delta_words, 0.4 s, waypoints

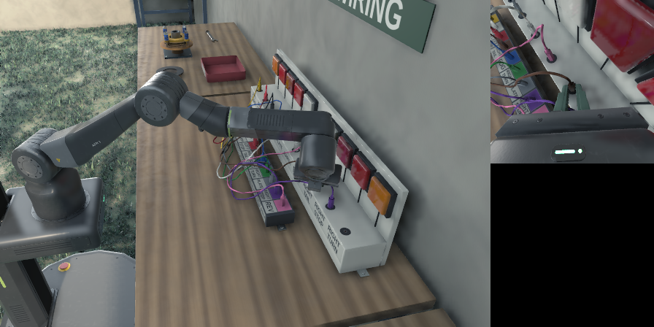R 198 634 811, 18 77 61, 96 0 -30, 13. Base. Camera 1520, 0 58 82, 100 0 0

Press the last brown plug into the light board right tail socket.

R up 1 tipaway 0 open 11
